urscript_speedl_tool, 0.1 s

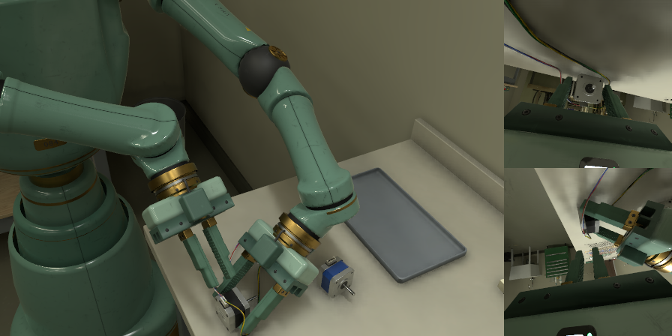R -39 566 466, 45 65 -62, 81 1 59, 17. L -18 641 466, -63 62 -47, 59 0 -81, 57. Camera 661, 1 63 77, 100 -1 0

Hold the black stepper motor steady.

speedl(in_tool([0.016, 0.001, 0.036, 0.00, 0.00, 0.00]), a=5) # right
rq_move(216) # right
speedl(in_tool([0.004, -0.002, 0.001, 0.00, 0.00, 0.00]), a=5) # left
rq_move(216) # left
